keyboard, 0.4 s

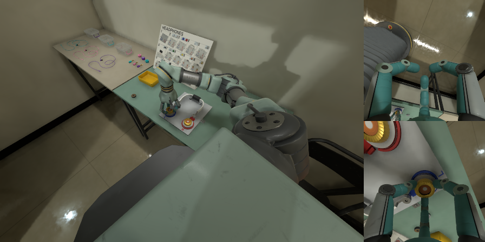R -68 541 454, 0 100 0, -97 0 23, 37, tips 0 -26 146, 24 14 146, -22 14 146. L -468 383 -97, 0 100 0, -96 0 -28, 22, tips 0 19 133, 17 -10 132, -17 -9 133. Base. Head -41 55. Camera 582, 0 82 57, 100 0 0

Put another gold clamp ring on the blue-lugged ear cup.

R> r7 w1 q5 x13 thumb 0 -14 5 index 16 8 7 middle -15 9 7
